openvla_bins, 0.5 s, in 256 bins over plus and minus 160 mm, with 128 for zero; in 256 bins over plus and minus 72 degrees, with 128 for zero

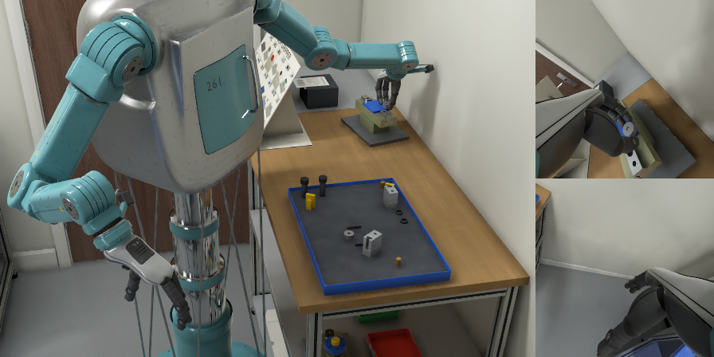R -188 217 1176, 1 85 52, 86 26 -44, 96, tips 15 -12 123, 21 106 124, 4 106 125. L 374 -237 2174, 1 85 52, 34 49 -80, 27, tips 16 -26 124, 24 -68 125, 7 -68 125. Base. Camera 1888, -1 -85 -52

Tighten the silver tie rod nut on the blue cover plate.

128 128 128 128 128 128 255 128 128 128 128 128 128 128 128 128 128 128 128 128 130 129 53 128 126 129 127 132 128 128 132 128 128 128 128
